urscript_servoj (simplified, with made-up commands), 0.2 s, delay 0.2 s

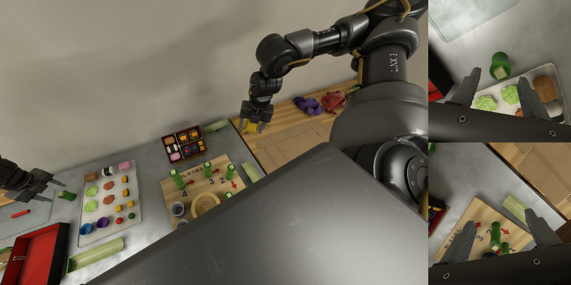R joints 116 57 -120 135 -75 4 27, 380 -359 253, 0 0 -100, -68 -74 0, 72. L joints 88 39 -124 59 -58 16 -20, 593 473 92, 0 0 -100, 70 -71 0, 54. Torso joints 877. Base. Camera 112 -35 711, 50 -28 -82, -49 -87 0
right: servoj([2.0168, 1.0025, -2.0902, 2.3506, -1.3079, 0.0752, 0.4699])
right: rq_move(88)
left: servoj([1.5384, 0.6807, -2.1704, 1.0273, -1.0114, 0.2833, -0.3547])
left: rq_move(130)
set_torso([0.877])
set_base([0.000, 0.000, 0.0000])

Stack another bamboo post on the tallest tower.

right: servoj([2.0176, 1.0034, -2.0901, 2.3535, -1.3083, 0.0746, 0.4720])
left: servoj([1.4103, 0.6235, -2.1680, 0.8940, -0.9268, 0.2993, -0.3704])
set_base([0.000, 0.000, 0.0001])
